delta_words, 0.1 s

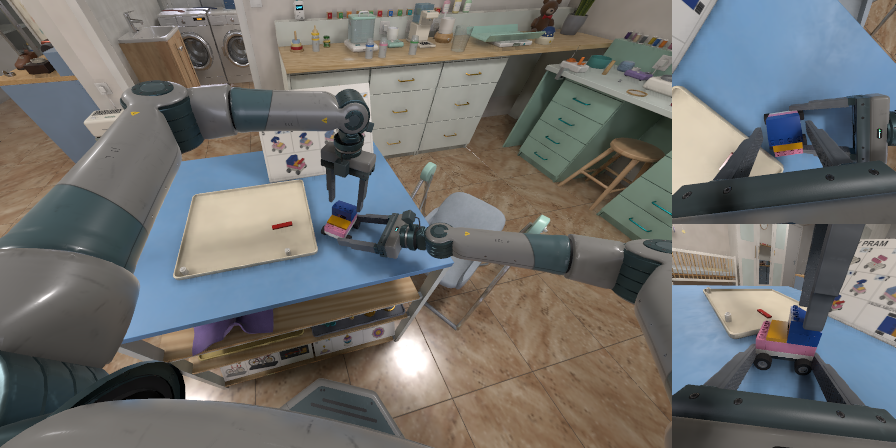R 41 557 462, -84 34 43, 45 0 89, 95. L 28 477 501, -1 100 1, 89 1 -46, 78. Base. Head 12 49. Camera 1378, 0 75 66, 100 0 0

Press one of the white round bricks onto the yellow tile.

R down 1 tipaway 0 close 10 L left 3 up 17 near 2 cw 1 B500500500
